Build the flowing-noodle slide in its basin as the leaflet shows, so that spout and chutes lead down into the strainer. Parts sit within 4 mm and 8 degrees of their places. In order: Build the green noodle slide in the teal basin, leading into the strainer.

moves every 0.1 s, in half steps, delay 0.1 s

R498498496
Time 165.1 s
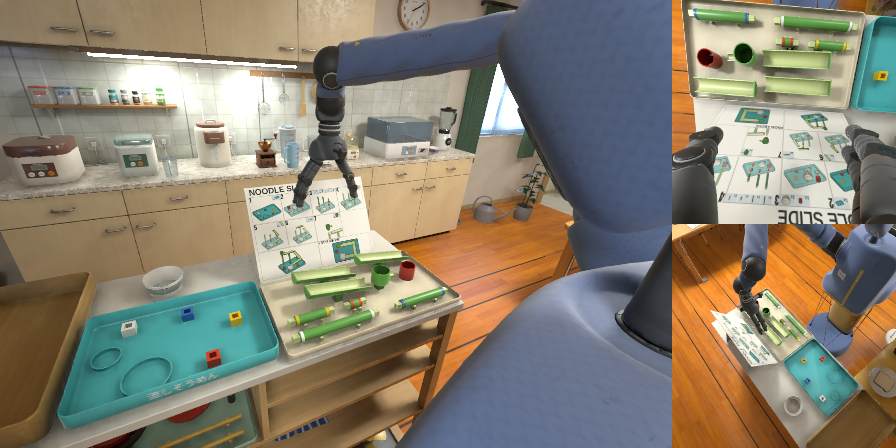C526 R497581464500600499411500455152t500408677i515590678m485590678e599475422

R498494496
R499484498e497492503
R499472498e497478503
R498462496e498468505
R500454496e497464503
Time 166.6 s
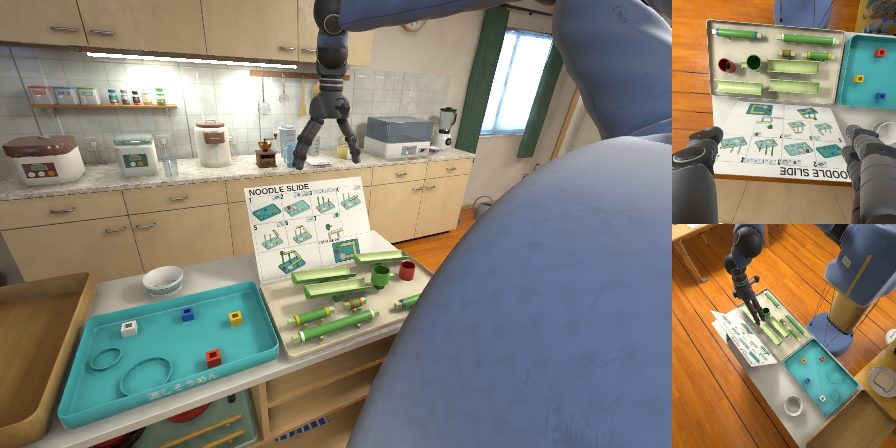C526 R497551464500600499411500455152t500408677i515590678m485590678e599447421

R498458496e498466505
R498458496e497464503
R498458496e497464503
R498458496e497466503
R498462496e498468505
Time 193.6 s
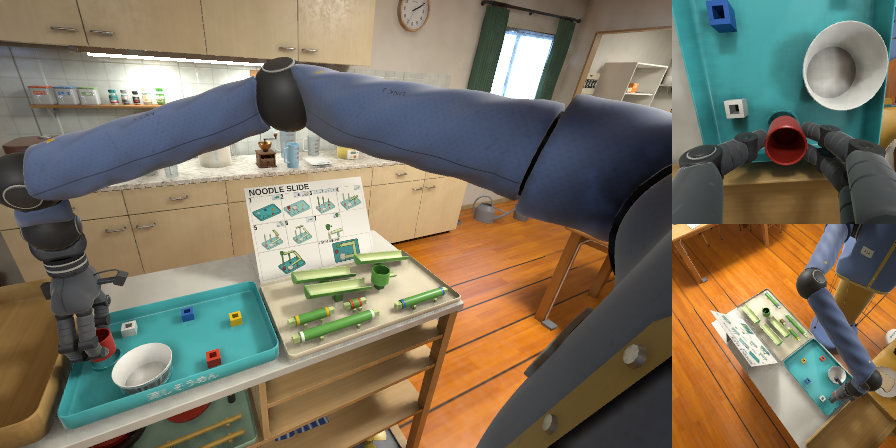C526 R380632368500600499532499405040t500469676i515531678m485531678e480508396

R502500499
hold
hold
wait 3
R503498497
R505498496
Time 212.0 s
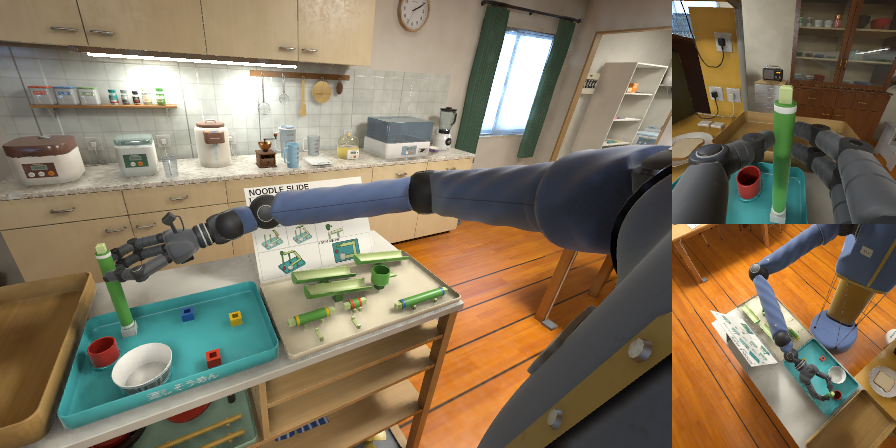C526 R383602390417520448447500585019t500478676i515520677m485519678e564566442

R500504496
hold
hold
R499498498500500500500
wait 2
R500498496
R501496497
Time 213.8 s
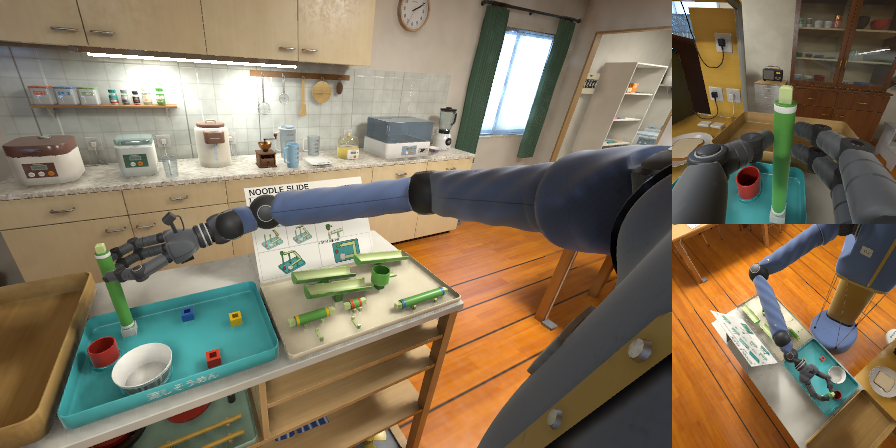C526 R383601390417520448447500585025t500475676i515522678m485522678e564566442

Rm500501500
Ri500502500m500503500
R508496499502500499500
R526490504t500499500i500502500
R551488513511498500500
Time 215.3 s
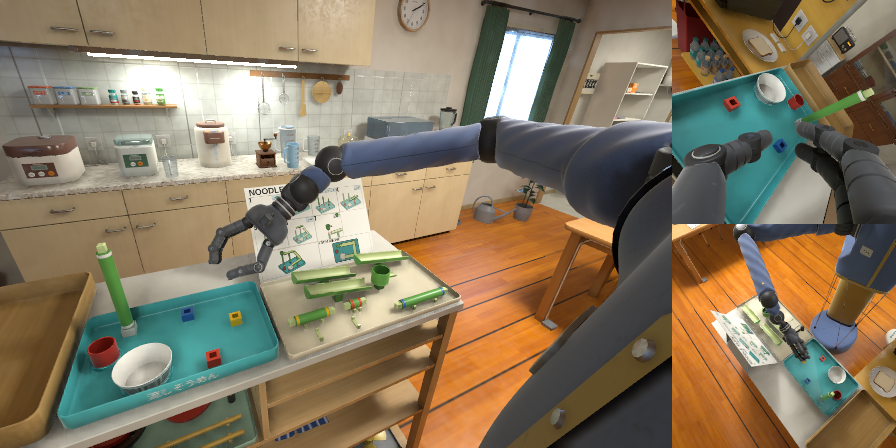C526 R446605404437563456424439522030t500473676i515525678m485526678e608528450

R619512520547456498500
R616512519544456497500
R616514519544454497500
R616514519542452498500e557468485
R616514519538452497500e558474482
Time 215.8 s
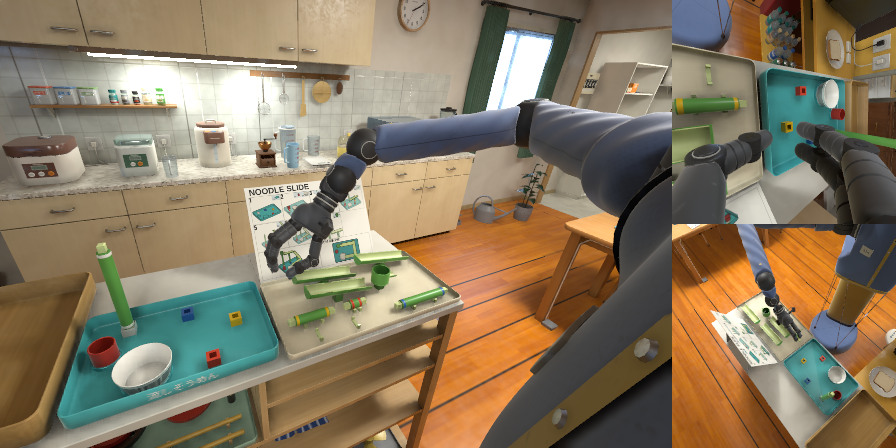C526 R479609410452580464428441464030t500473676i515525678m485526678e627518447

R616514519535450496500e558480482
R616516519533450495500
R616518519531450496500
R616520519531448496500
R616518519529446497500
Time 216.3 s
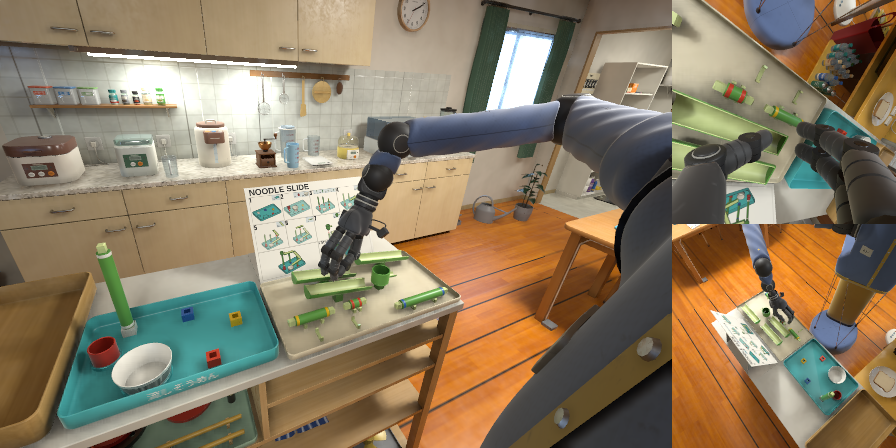C526 R512615416468590472456459420030t500473676i515525678m485526678e646516440

R616520519524446496500
R616522519522446495500
R618520518522446495500
R616520519521446498500
R614520520517446499500
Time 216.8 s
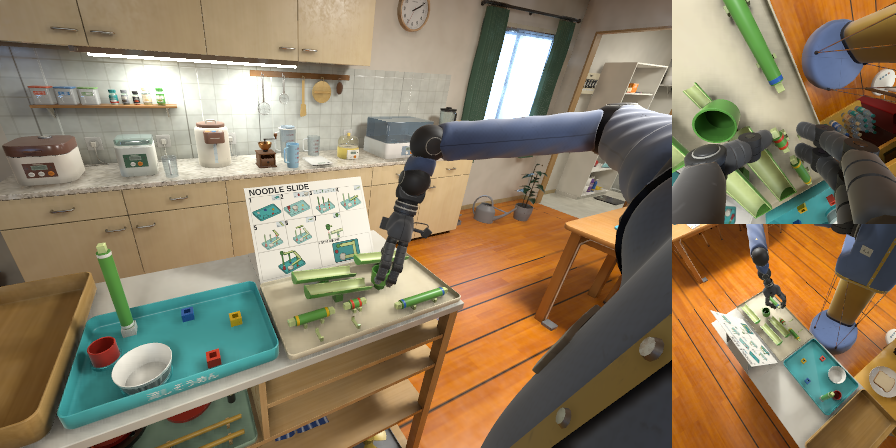C526 R544621422480596479503479402030t500473676i515525678m485526678e667520429

R609520517514446498500
R599520515513450499500
R582520514509460501500
R558520510506474500500
R536520504504486498500
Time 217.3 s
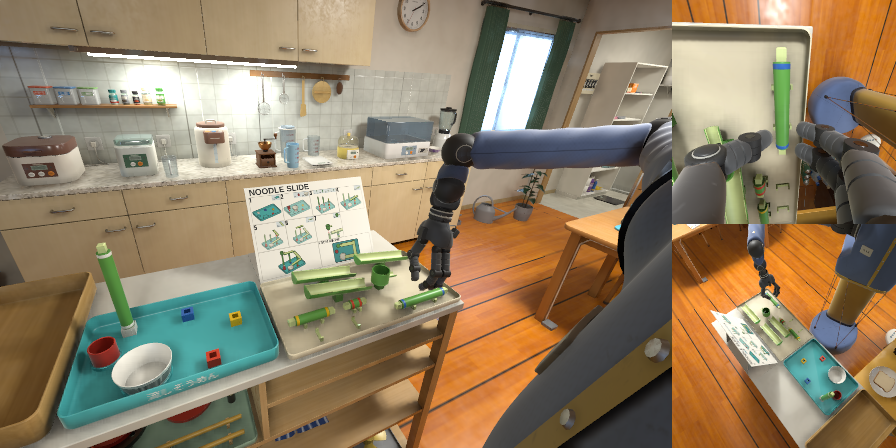C526 R569627427486597482542489410030t500473676i515525678m485526678e683524417

R517516499
R504508498
R499502498
R499500498
hold
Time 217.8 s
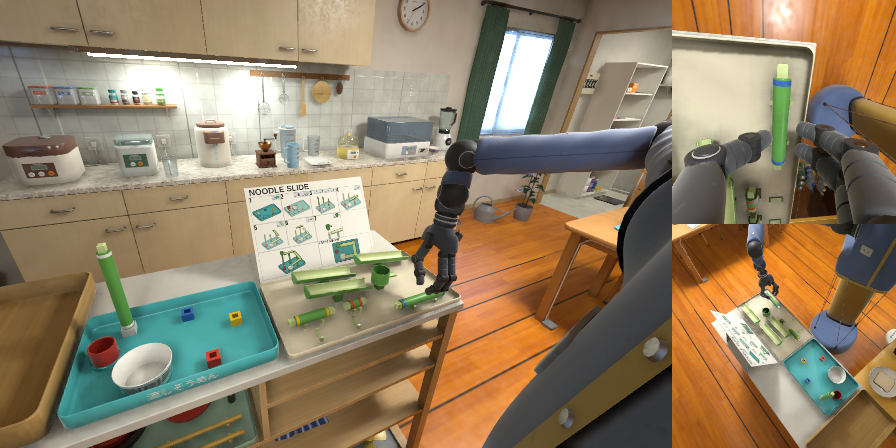C526 R571630427487598482544489411030t500473676i515525678m485526678e684524416

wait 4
R500496500
hold
hold
hold
R501514497
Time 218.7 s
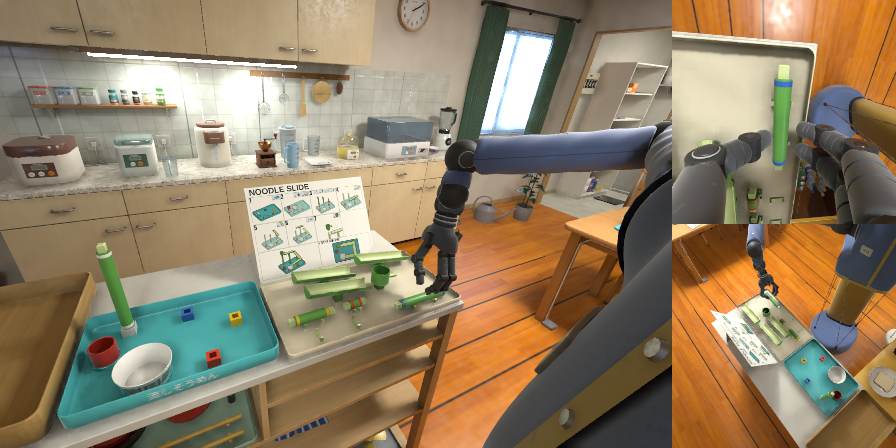C526 R571630428487598482544489411030t500473676i515525678m485526678e684524416

R502532499
R503538501
R502532499
R501524497
R501514497
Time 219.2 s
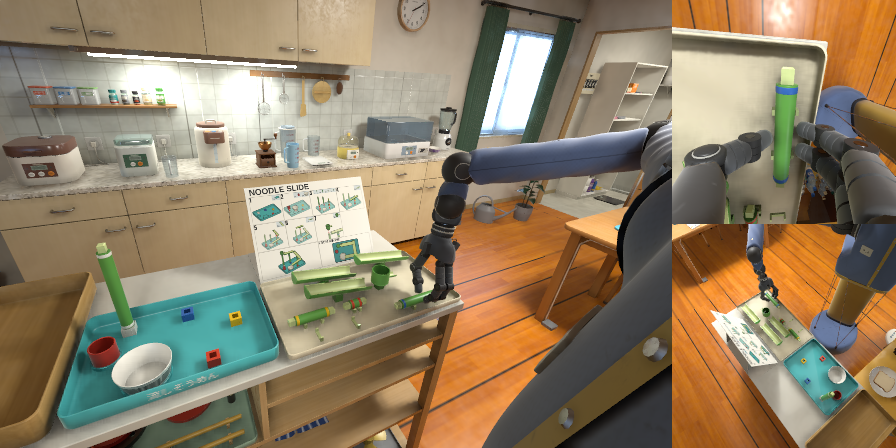C526 R571640428487598482544489411030t500473676i515525678m485526678e682525418

R501504497
hold
hold
Rt500504500i500495500m500495500
hold
Rt500504500m500495500
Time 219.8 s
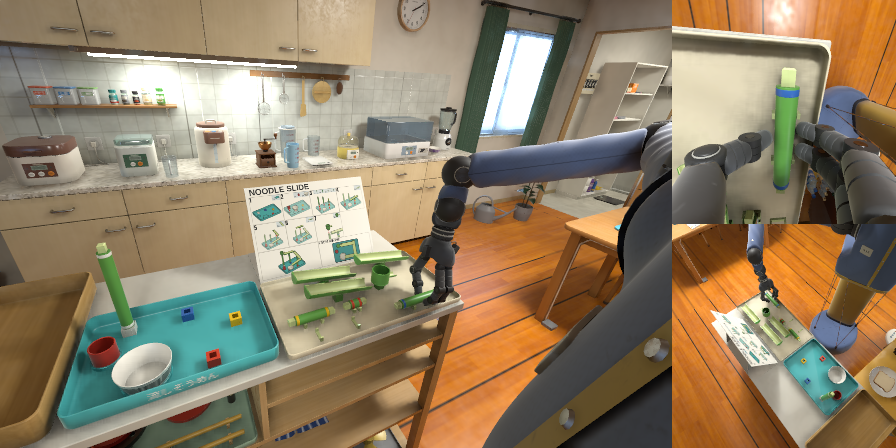C526 R572641428487598482544489411026t500475676i515523678m485524678e682525418

Rt500499500i500499500m500499500
Rt500508498i500493498m500493498
Rt500517493i500486495m500486495
Rt500524489i500481492m500481492
Rt500523490i500482493
R498484496t500523490i500481493m500481493
R496464495500502500500
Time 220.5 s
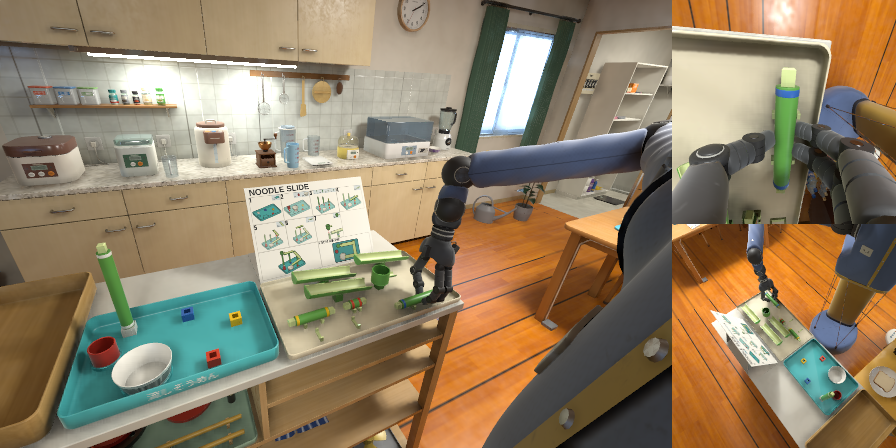C526 R571640428487598482544489411019t500479675i515520677m485520678e682525418

R475450493497512499500
R442446490495528498500
R414448486491542495500
R400454483488552496500
R393460482484558498500
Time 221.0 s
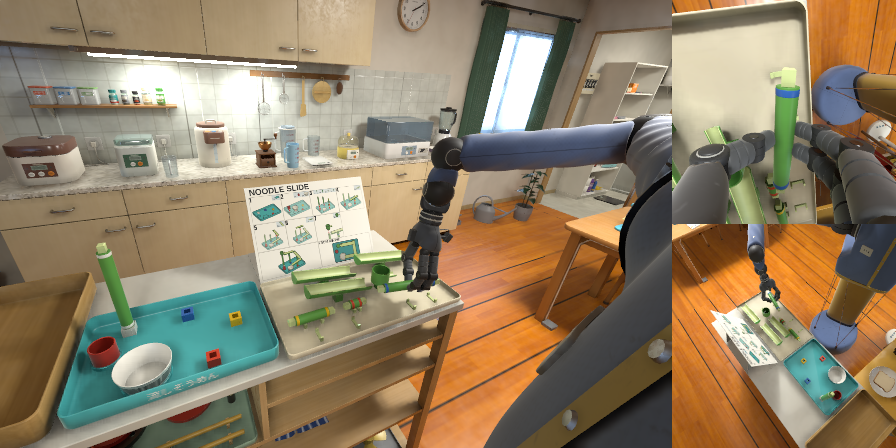C526 R554627426484597480514483403019t500479675i515520677m485520678e672522426

R391466478483558501500
R389472479481558501500e439470536
R388474480477560503500e440468534
R372470479471568503500e437476535
R379474481471562503500e440490527
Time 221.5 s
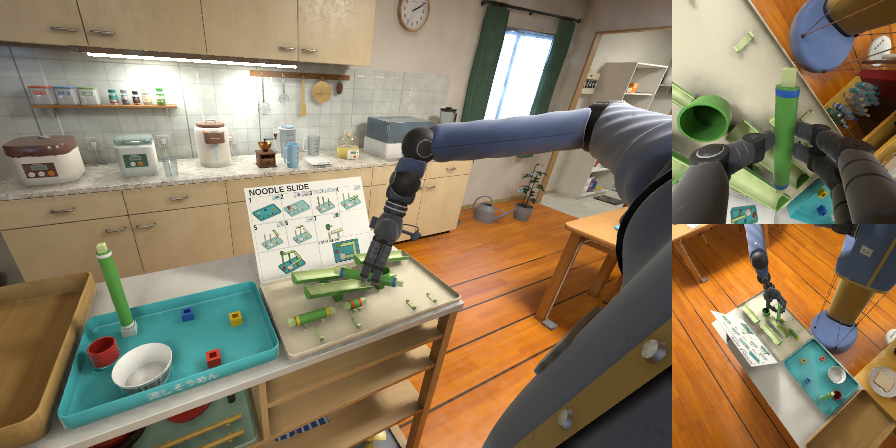C526 R523619421472592474460464416019t500479675i515520677m485520678e653516437

R388478480471560503500
R388478481467558505500
R388480481466556506500
R388480481464556506500e456514514
R388482480459554506500
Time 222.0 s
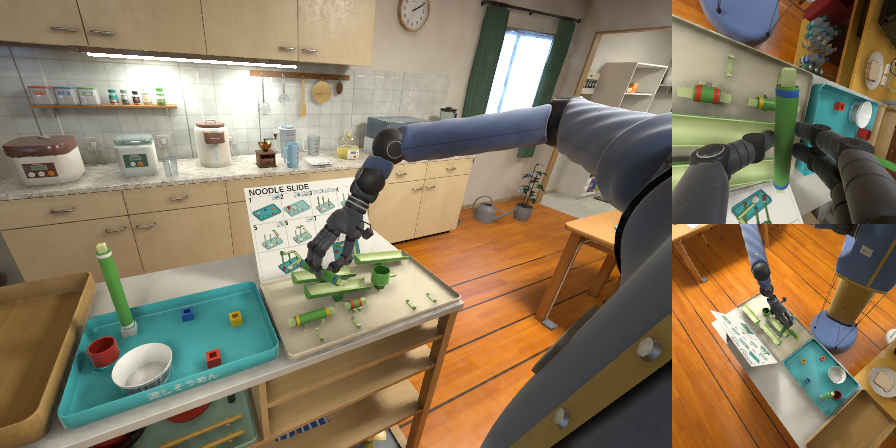C526 R490614416454583467426444463019t500479675i515520677m485520678e636517444

R388482480457552505500
R388484481455552506500
R388486481450550506500e454538515
R388486481448546506500
R386488482447544507500
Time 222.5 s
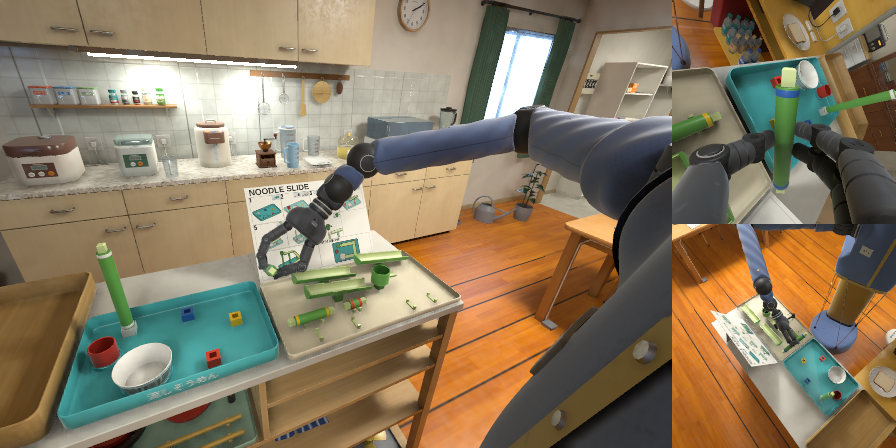C526 R458609410436565459424441527019t500479675i515520677m485520678e620525448

R388490481443542504500
R388490481441540505500e443564504
R388490481440536506500
R389490483436532507500
R398496484438528506500
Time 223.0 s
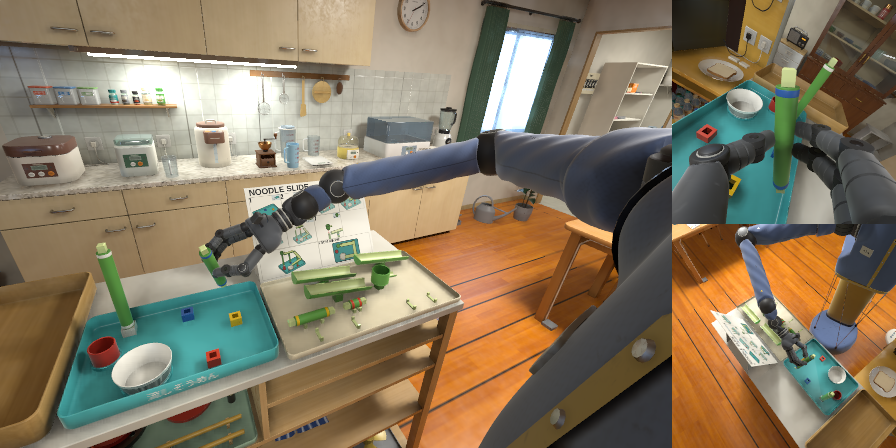C526 R426606405420538454443472577019t500479675i515520677m485520678e602544450

R411500485441524505500e448590485
R433506489455518506500e459574485
R456514492476510504500
R476518495491506504500
R492514497497504503500
